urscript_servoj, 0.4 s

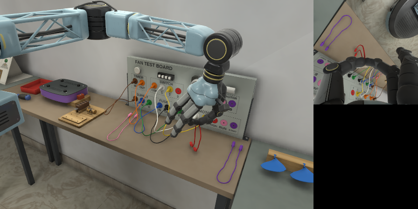R joints 7 88 -87 101 -88 -98 -53, 488 -508 203, 12 16 -98, -60 80 6, 0, tips 0 -12 158, 30 94 177, 0 5 162, -30 94 176. Torso joints 643. Camera -171 -590 601, 84 29 -45, 34 -94 2
servoj([0.1166, 1.5317, -1.5175, 1.7582, -1.5319, -1.7049, -0.9334])
rq_move(255)
set_thumb([0.000, -0.012, 0.158])
set_index([0.030, 0.094, 0.177])
set_middle([0.000, 0.005, 0.162])
set_ring([-0.030, 0.094, 0.176])
set_torso([0.643])

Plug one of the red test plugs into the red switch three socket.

servoj([0.1545, 1.4237, -1.5289, 1.7007, -1.5998, -1.6985, -0.7897])
set_thumb([0.000, -0.002, 0.152])
set_middle([0.000, -0.011, 0.150])
set_torso([0.645])
